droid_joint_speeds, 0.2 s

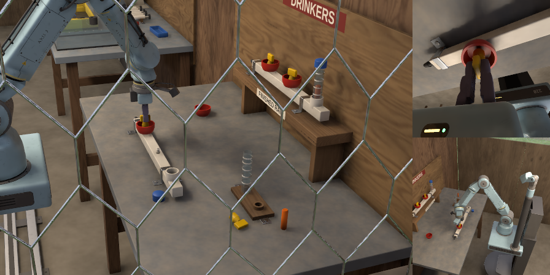R joints 5 32 23 117 -32 39 -148, 495 95 93, 1 0 -100, -15 -99 0, 9. Torso joints 497. Base. Camera 151 -1421 787, 30 84 -44, 94 -33 1

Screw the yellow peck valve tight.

[-0.06, -0.01, -0.07, 0.00, 0.06, -0.02, 0.24, 0.93, 0.000, 0.000, 0.000, 0.00]
